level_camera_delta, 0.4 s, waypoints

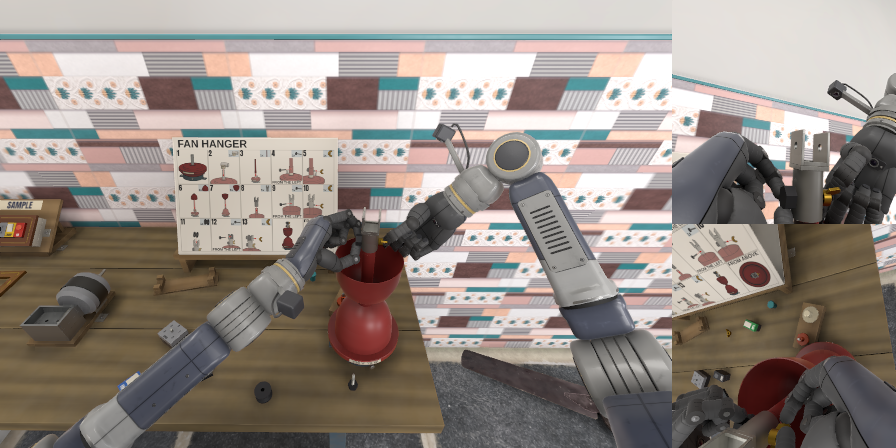R 77 338 402, -85 34 -41, 3 80 60, 0, tips 16 37 104, 19 56 108, 6 44 68, -10 41 60, -22 40 55. L 47 338 418, 87 32 38, 2 74 -67, 1, tips 16 -35 105, 19 -56 107, 6 -45 63, -10 -43 55, -22 -42 51. Base. Head 0 36. Camera 1380, 0 59 81, 100 0 0

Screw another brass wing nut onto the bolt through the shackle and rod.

R508497494500501501502t500496501i500503500m500500499r500500499l501500499 L502498498500500500504t500504501i499496500m500500500r501500500l501500500 B500500500 E501503
